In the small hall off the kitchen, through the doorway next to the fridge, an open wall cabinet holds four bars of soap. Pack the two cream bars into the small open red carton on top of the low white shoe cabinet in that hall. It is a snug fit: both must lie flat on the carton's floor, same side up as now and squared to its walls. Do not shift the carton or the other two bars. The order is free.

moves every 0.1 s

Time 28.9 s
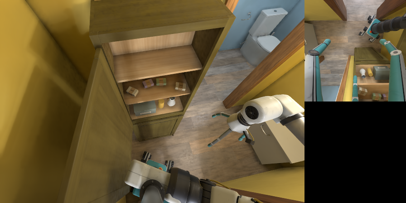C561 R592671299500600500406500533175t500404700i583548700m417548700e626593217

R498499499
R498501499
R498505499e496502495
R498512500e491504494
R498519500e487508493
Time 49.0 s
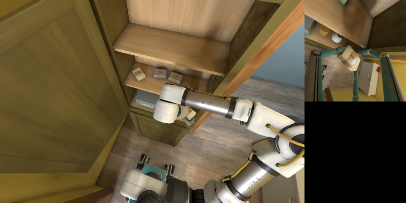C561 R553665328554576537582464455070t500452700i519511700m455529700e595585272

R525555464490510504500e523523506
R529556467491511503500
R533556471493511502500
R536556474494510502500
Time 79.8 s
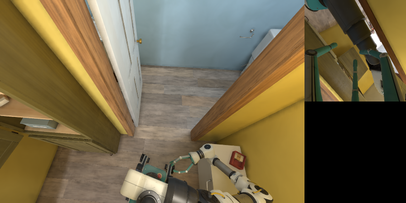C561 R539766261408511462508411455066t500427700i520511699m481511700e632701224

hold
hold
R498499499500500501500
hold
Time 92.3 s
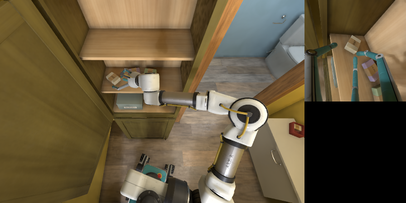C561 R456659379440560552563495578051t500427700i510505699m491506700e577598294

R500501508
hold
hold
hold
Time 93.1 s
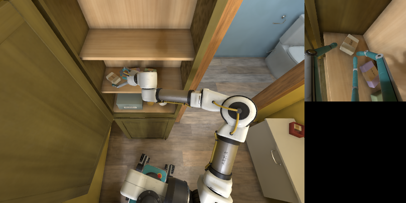C561 R452664384440560553563495578051t500427700i510505699m491506700e574602298

R482516513
R485512510e485510510
R490507507e491507506
R494504503e496504503
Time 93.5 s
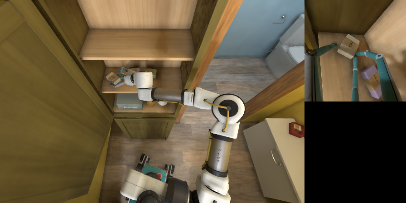C561 R449667388441561553563495577051t500427700i510505699m491506700e569605301

Re499503502
hold
hold
hold
Rt500514501
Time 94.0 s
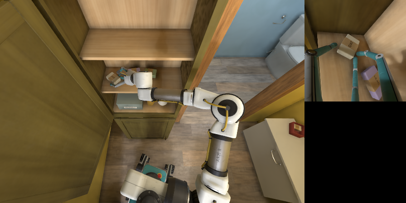C561 R448668388441560553564495577051t500427700i510505699m491506700e568605302

hold
Rt500514501
Rt500511500
Rt500513500
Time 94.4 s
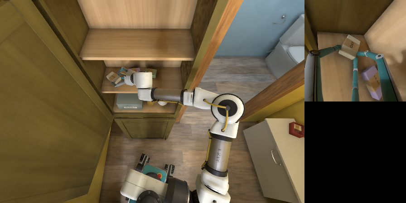C561 R448668388441560553564495577042t500442701i510507700m491507700e568605302

Rt500512500m500499500
Ri499496500m499496499
Ri499492499m499493498
Ri498489499m499490498
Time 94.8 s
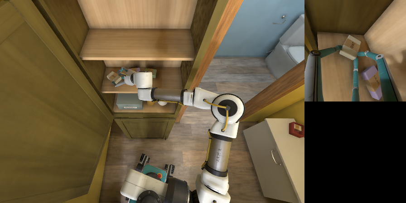C561 R449668388441560553564495577041t500444701i509508700m490508699e568605302

Ri497488498m501489498
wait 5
R498500498
hold
hold
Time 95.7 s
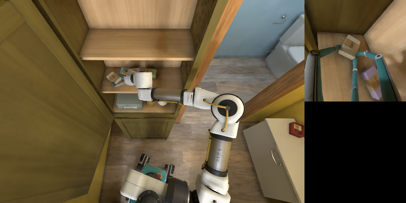C561 R448668388441560553564495577040t500442701i509505700m490505699e568605302

R498500499
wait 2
R503491493
R507483486501500500500e510486489
R511474477502499499500
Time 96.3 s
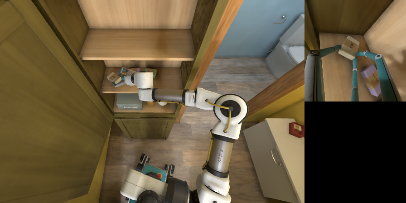C561 R450665385441560553564494577041t500441701i508505700m490504699e570604300

R512471469504496497500
R510473462508493495500
R507478458511489493500
R506485455513486491500e522485480
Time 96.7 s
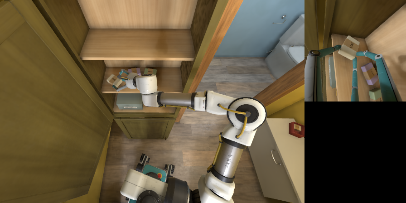C561 R453657375440559554557484581041t500441701i508505700m490504699e576597294

R506490455514485490500e520485479
R507496456513484489500e518485479
R508500458513483488500e516484478
R510503462511482487500e513481476
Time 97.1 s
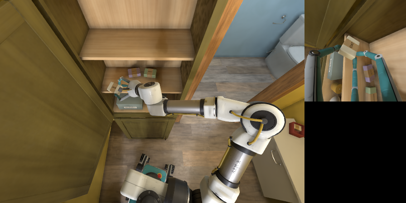C561 R456656361437558552539466585041t500441701i508505700m490504699e582593288

R512507465510482487500e509478474
R515512470509482486500e503474471
R518516475507481486500e495469468
R521519481506481485500e486465465
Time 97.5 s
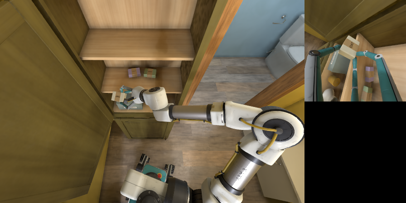C561 R461660352437563545515453587041t500441701i508505700m490504699e584586280

R523521486505481485500e486471471
R526523490505482485500e500490486
R528526490505481485500e522514504
R531528489504480485500e539534517
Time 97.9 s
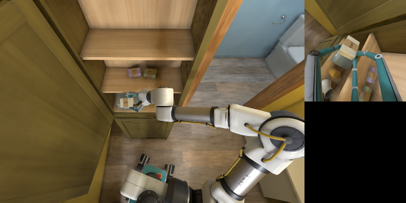C561 R470668348439570537490447584041t500441701i508505700m490504699e584580274

R534529488503479485500e546544521
R537527487502479486500e546546517
R538526486502479486500e542543512
R539525485502478487500e539541508
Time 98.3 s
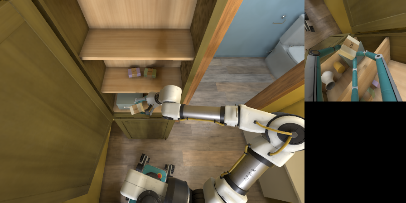C561 R482677344443578526464448578041t500441701i508505700m490504699e597593279

R541524485502478488500e535537504
R542524485502478488500
R543523484502478489500
R544523483502478489500
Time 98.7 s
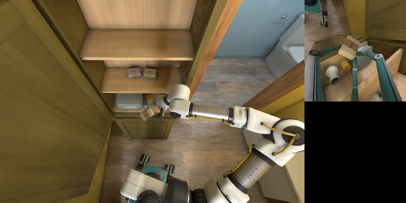C561 R496685339448584515441452565041t500441701i508505700m490504699e608604279

R545522483502477489500e527526492
R547523483502477489500e525524490
R547523482501477490500e523522489
R547524482501477490500e524522487
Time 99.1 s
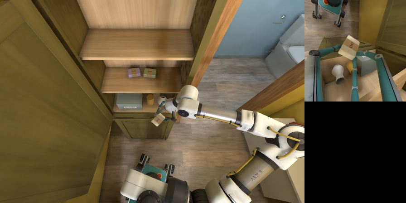C561 R512693333455589505422458546041t500441701i508505700m490504699e616612277

R548525482501477491500e522520486
R548526484502477491500
R549527485502477491500
R550528487502477491500
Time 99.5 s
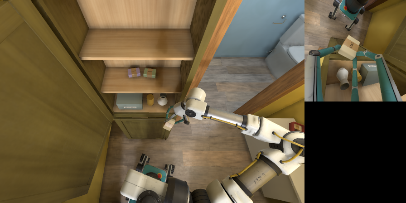C561 R528702328464593497409465524041t500441701i508505700m490504699e622618272

R551529488501477491500e517519487
R551530489501477491500e515518488
R551531491501477491500e514517488
R551532491501477491500e513516488
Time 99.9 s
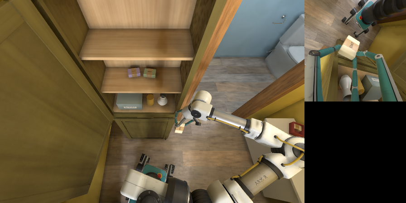C561 R545712324474596490404474500041t500441701i508505700m490504699e628624269

R552532492502476491500e513517487
R552533492502476491500e513516486
R552533491502477492500
R553532491502477492500
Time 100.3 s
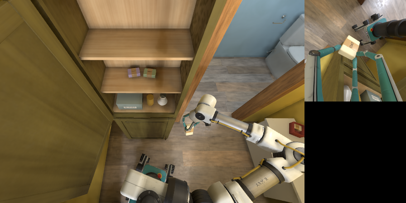C561 R563723322485598487405482474041t500441701i508505700m490504699e631629264

R553532491502477491500
R553532491502477491500e512517483
R552532492502477491500e511515483
R552532491502477491500e511515482
